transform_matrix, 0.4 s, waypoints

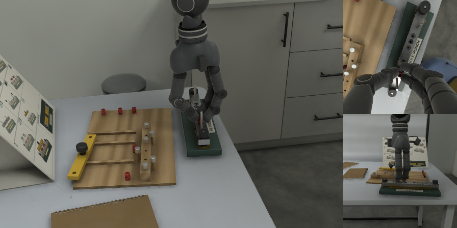R 692 39 69, -6 -3 -100, -82 -57 7, 2, tips 0 -13 176, 15 9 177, -15 13 178. Camera 504 907 553, 25 -84 -48, -96 -26 -3
matrix: 0.568 -0.821 -0.059 0.692 -0.823 -0.567 -0.035 0.039 -0.005 0.068 -0.998 0.069; gripper: 0.002; thumb: 0.000 -0.013 0.176; index: 0.015 0.009 0.177; middle: -0.015 0.013 0.178

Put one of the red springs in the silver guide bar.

matrix: 0.568 -0.821 -0.059 0.692 -0.823 -0.567 -0.035 0.039 -0.005 0.068 -0.998 0.067; gripper: 0.000; thumb: 0.000 -0.012 0.176; middle: -0.015 0.009 0.177
